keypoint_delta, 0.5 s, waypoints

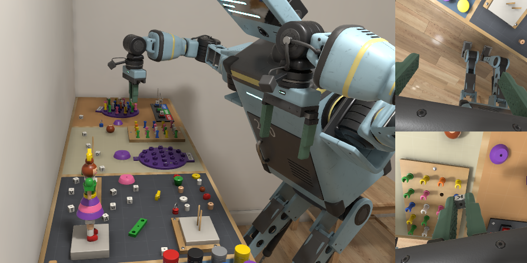R -215 445 1497, 0 100 0, -54 0 84, 13. L 201 295 766, 0 100 0, -50 0 87, 110. Base. Camera 576, 3 35 94, 100 -8 0

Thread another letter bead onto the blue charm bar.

R509497627494501504507501497 L500500500 B499500499
